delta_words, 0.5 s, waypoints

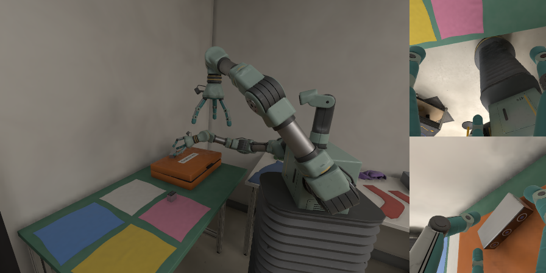R -202 460 1271, -93 38 1, 38 93 -1, 86, tips 0 -4 144, 65 37 146, -64 37 147. L 38 157 779, 0 100 0, 16 0 99, 142, tips 0 82 147, 71 -41 147, -71 -41 147. Base. Camera 622, 1 28 96, 100 -4 0

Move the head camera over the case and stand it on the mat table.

R left 7 down 20t500500500i500500500m500500500 L right 0 B500500500
